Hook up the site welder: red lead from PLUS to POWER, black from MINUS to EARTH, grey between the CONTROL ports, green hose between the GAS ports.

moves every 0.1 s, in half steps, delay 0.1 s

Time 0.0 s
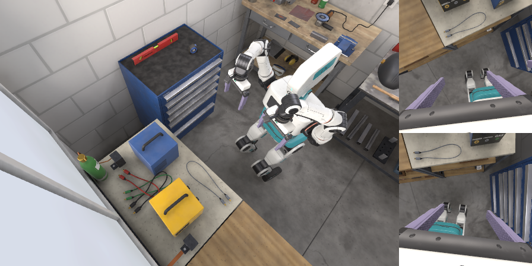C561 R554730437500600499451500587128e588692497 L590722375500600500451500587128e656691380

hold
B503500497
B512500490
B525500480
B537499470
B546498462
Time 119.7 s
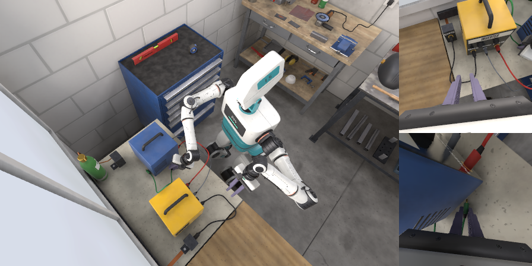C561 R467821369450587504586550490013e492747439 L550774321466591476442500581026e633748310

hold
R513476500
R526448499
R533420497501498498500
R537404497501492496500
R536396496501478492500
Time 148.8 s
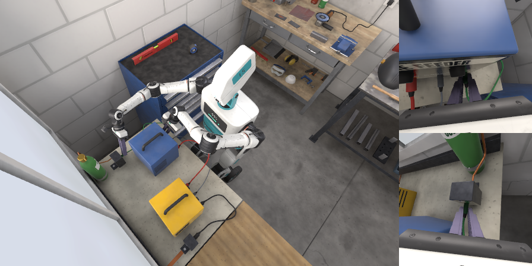C561 R393812387506583444439547563013e435767483 L450814424457590490431475568013e519733371

Re497468508
hold
Re499486502
hold
hold
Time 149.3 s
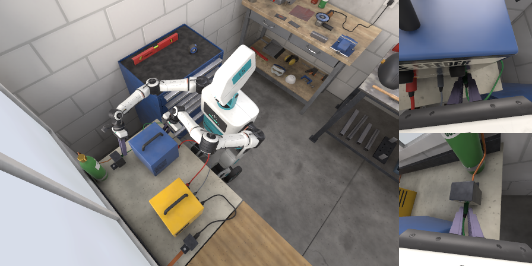C561 R393812387506583444439547563013e435762484 L450814424457590490431475568013e519733371

hold
R500500500
R497500497
R494500494
R491502490
hold
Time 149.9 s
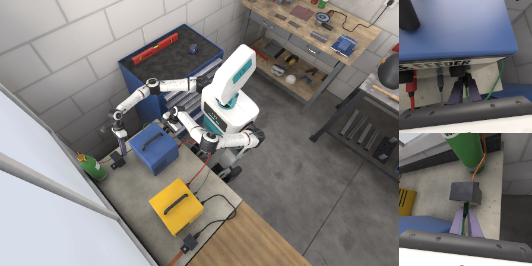C561 R393811387507583445439547563013e435762482 L450814424457590490431475568013e519732371

hold
R500502500
R507500509
R509500510
hold
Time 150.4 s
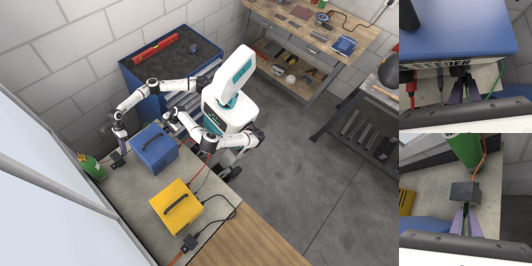C561 R393812387506583444439547563013e435762485 L450814424457590490431474568013e519732371

hold
hold
R503498503 L495500502
R500498500503498499512 L493502502502502501512
hold
L493502502
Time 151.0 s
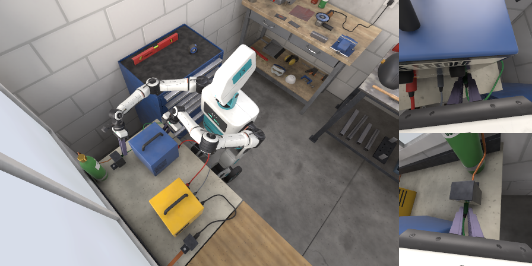C561 R393812387506583445438547564013e435762484 L450814424457590490431474568013e519732371

R499500502 L498502499
R499496502 L503496499
R498484510 L512476502
R496464522500500500505 L522452504500500500505
R494442528 L533430503
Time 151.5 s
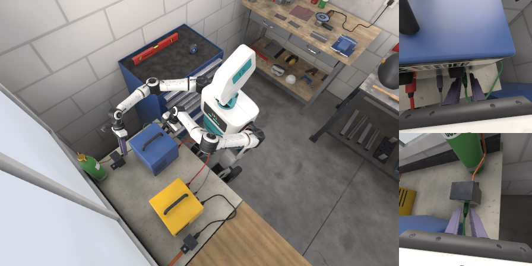C561 R393810388506583445438546564025e435761484 L450812425457590491432474568025e520732371

R494426530 L539416504
R495418526 L540410502
R494418523500500500504 L538408501500500500505
R493418521 L538408501
R493422519 L538412501
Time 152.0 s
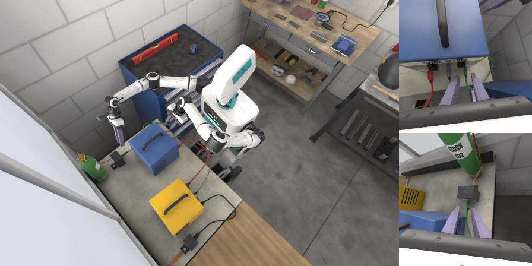C561 R392790395506583445438547563034e435753488 L460789425456589491432473568035e528720367

R495436515 L531428503
R496454511 L523446502
R498476506 L511472500
L503492499
L500500500
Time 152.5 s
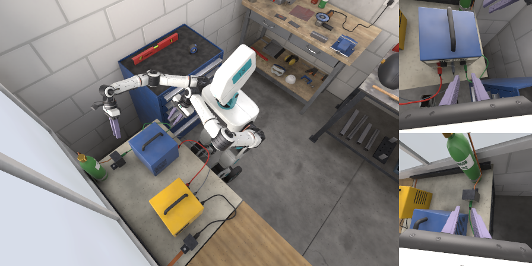C561 R390775399506583445438547563034e436746485 L468772426456589491432473568035e534713366

hold
R500500500
hold
hold
hold
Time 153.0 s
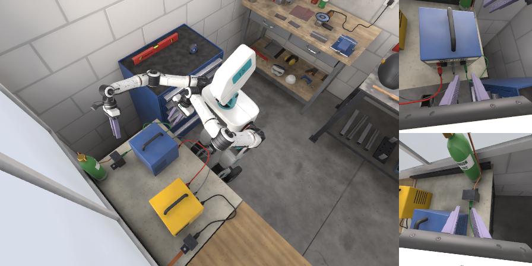C561 R390775399506583445438547563034e436746485 L468772426456590491432473568035e534713366

hold
hold
hold
hold
hold
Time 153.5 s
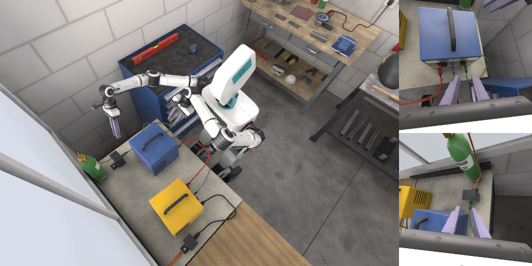C561 R390775399506583445438547563034e436746485 L468772426456590491432473568035e534713366

done
